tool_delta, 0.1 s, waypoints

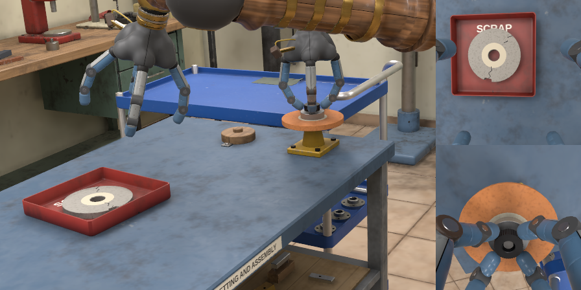R 193 466 1701, 0 100 0, 12 0 99, 38, tips 0 -29 178, 29 0 178, 0 29 178, -29 0 178. L -202 371 1424, -32 93 16, -5 -18 98, 169, tips 0 94 179, 95 0 179, 0 -94 179, -94 0 179. Camera 585, -2 31 95, 100 8 0

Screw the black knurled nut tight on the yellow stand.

R500500500500500452517t500491500i510500500m500510500r491500501 L499500500500500500501t500500500i500500500m500499500r499500501
